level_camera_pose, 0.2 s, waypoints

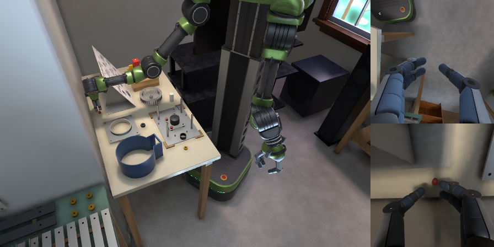R -545 1013 1151, -3 100 8, 41 9 -91, 28, tips 0 -23 145, 12 21 147, -12 22 147. L 338 837 578, 0 100 0, 65 0 -76, 25, tips 0 22 146, 12 -20 147, -12 -20 147. Base. Camera 1867, 0 71 70, 100 -1 0
R364753538497600508541509409028t500500500i500500500m500500500 L584709394500600500565500424025t500500500i500500500m500500500 B500500500

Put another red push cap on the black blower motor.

R364757538497600508541509409028t500501500 Lt500501500m500499500
